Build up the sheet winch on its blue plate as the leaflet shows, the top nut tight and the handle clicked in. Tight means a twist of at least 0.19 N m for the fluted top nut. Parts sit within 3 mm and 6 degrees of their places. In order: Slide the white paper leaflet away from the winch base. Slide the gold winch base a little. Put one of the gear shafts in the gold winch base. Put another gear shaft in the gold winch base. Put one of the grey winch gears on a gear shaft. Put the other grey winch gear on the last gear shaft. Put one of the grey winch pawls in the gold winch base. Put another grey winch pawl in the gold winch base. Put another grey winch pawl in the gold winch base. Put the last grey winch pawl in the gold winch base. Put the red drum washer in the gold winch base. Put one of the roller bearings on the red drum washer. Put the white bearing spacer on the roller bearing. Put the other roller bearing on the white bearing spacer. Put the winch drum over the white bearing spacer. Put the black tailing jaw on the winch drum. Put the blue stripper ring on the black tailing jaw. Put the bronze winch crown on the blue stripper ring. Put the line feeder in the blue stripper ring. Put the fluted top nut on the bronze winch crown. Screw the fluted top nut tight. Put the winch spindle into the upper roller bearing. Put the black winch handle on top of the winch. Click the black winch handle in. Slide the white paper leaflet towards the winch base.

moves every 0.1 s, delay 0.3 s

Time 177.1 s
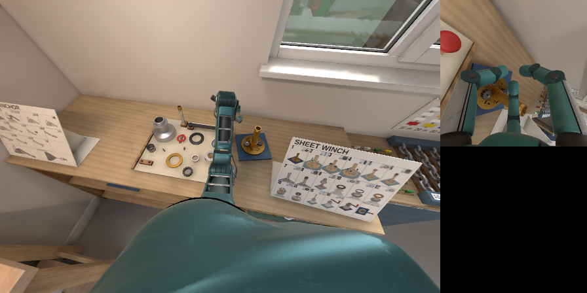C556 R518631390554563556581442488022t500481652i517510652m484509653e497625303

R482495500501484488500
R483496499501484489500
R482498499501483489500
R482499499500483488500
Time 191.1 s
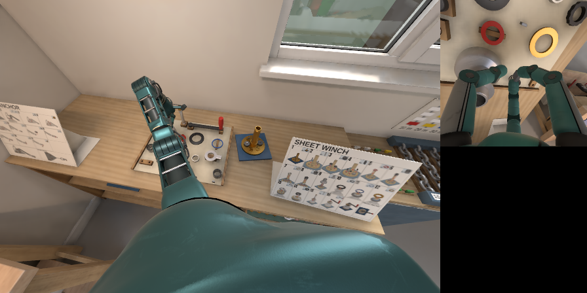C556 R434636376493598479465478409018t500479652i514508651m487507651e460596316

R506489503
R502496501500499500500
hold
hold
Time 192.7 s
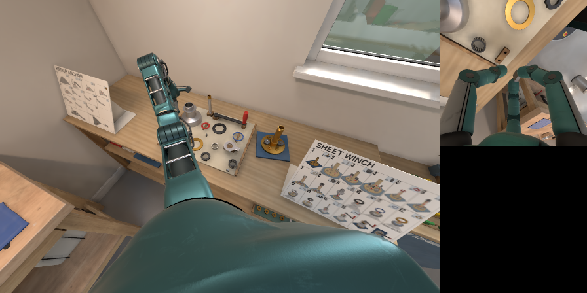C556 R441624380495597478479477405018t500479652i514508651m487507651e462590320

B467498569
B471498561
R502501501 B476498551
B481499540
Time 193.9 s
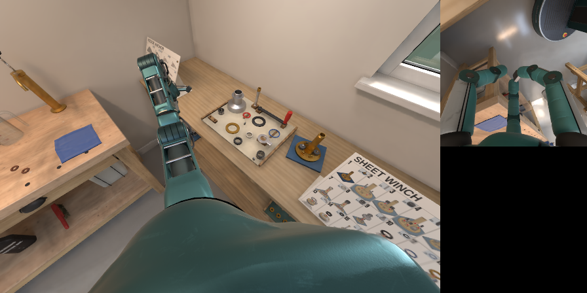C556 R441624380496597478479477405018t500479652i514508651m487507651e463590320

B500500446
R501500500 B500500439
R501500500 B500500433
B500500428
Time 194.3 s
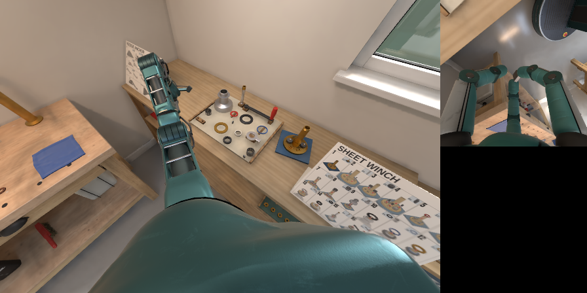C556 R441624380495597478478478405018t500479652i514508651m487507651e463590320

R501500500 B500500423
B500500419
R501500500 B500500415
B500500414
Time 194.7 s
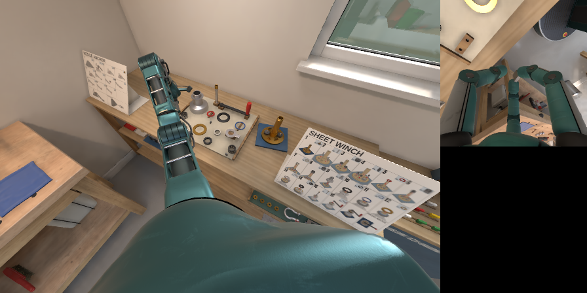C556 R442624380495597478478477405018t500479652i514508651m487507651e463590320

B500500413
B500500413
B500500414
B500499416
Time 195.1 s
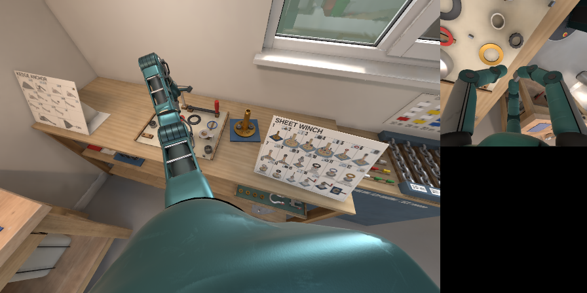C556 R442624380495597478478477405018t500479652i514508651m487507651e463590320

B500499419
B500499423
B499499428
B499499434
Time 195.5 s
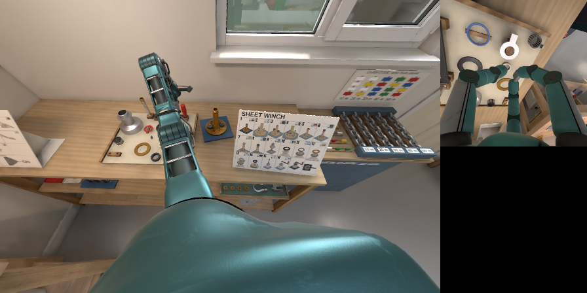C556 R442624380495597478478477405018t500479652i514508651m487507651e463590320

B500499441
B500499448
R499500500 B500499456
R498500500 B500499464
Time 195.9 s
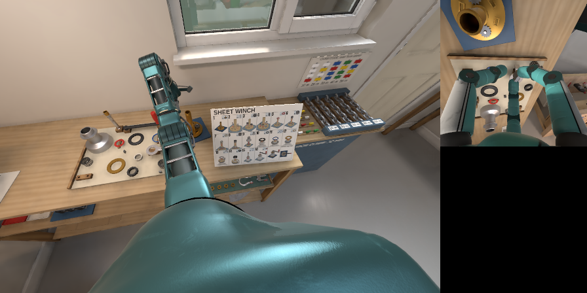C556 R442624380495597478478477405018t500479652i514508651m487507651e463590320

B500499472
B500499482
R499500499 B500499491
R498500499 B506499498
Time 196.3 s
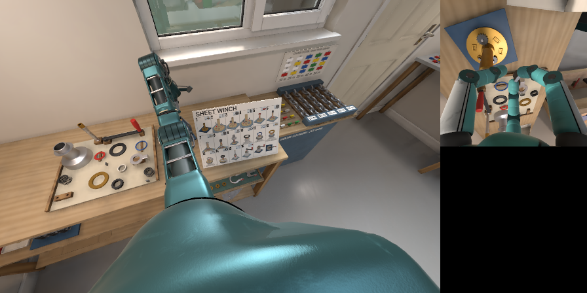C556 R441624380495597478478477405018t500479652i514508651m487507651e463590320

B519499500
B535500503
B547500508
B551500508
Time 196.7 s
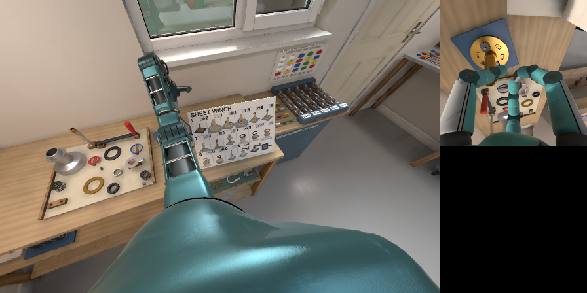C556 R441623381495598479478478405018t500479652i514508651m487507651e462590322

B547500506
B534501506
B517501506
hold
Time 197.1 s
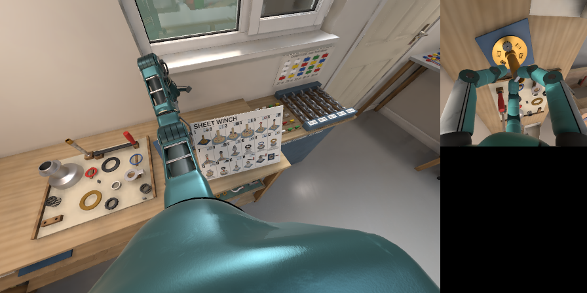C556 R441625380496597477478477405018t500479652i514508651m487507651e463590318

hold
R501498498
hold
hold
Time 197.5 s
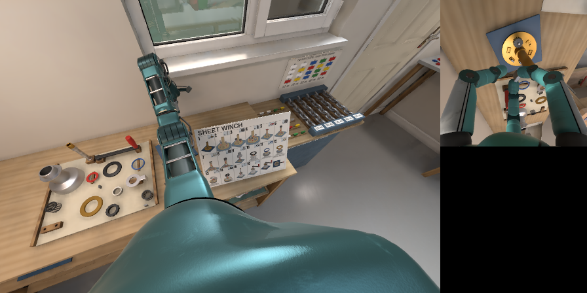C556 R441624380495597478478478405018t500479652i514508651m487507651e462590321

hold
hold
hold
hold
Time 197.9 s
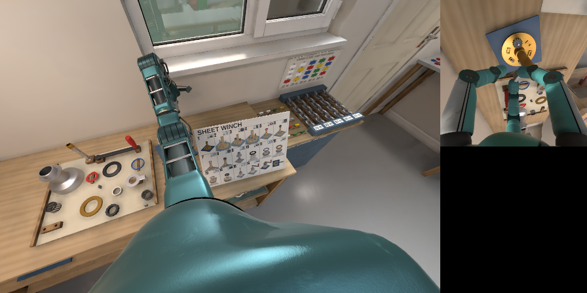C556 R441624380495597478478477405018t500479652i514508651m487507651e463590319

hold
R497510501500497500500 B500500500
R494519501500494500500
R491531502501490500500
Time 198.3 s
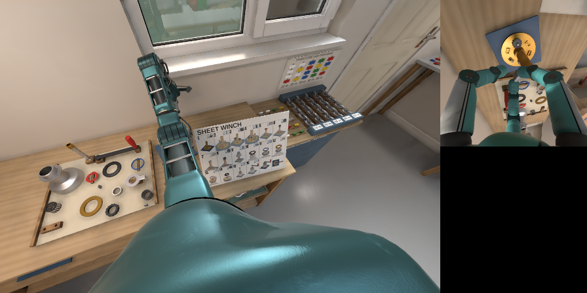C556 R441624380495597478478477405018t500479652i514508651m487507651e462590320

R489539503502488500500
R488545503502486500500
R488545502502486501500
R490539500503487501500
